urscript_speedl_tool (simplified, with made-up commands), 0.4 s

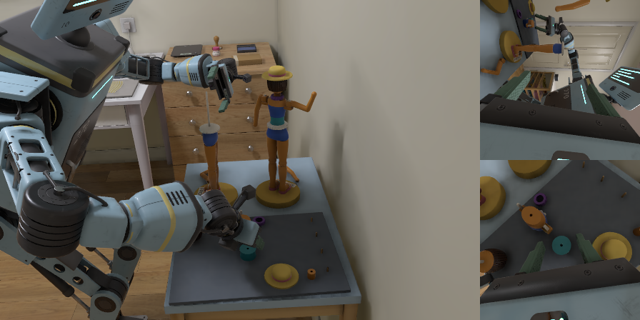R -15 683 816, 29 80 52, 88 0 -48, 62. L -100 498 1342, -15 6 -99, -22 -97 -3, 110. Base. Camera 741, -2 49 87, 100 5 0

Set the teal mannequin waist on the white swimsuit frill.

right: speedl(in_tool([-0.012, 0.000, 0.017, 0.00, 0.00, 0.00]), a=5)
right: rq_move(119)
left: speedl(in_tool([0.000, 0.000, 0.000, 0.00, 0.00, 0.00]), a=5)
left: rq_move(0)
set_base([0.000, 0.000, 0.000])
